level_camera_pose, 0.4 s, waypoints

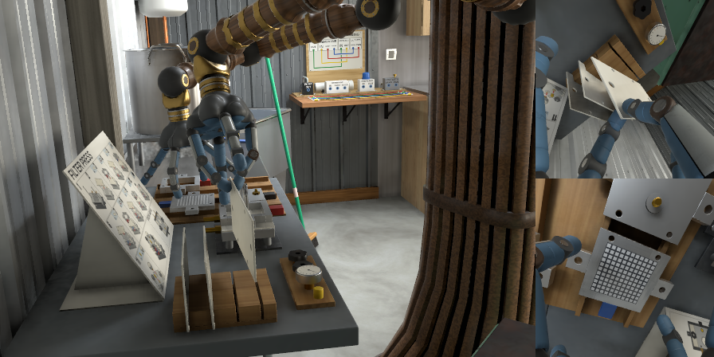R -231 401 1509, 10 100 -3, -29 0 -96, 150, tips 0 -85 179, 146 0 158, 0 85 179, -146 0 158. L -82 276 1030, 15 86 -48, 97 -2 25, 0, tips 0 9 178, 115 0 177, 0 -8 178, -121 0 176. Base. Camera 484, -1 25 97, 100 4 0
R442600627510600497471500404150t500500500i500500500m500500500r500500500 L480569508515586452597498525000t500500500i500500500m500500500r500500500 B500500500

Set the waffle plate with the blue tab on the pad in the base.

L486558516526596489583484553000t500483488m500527481
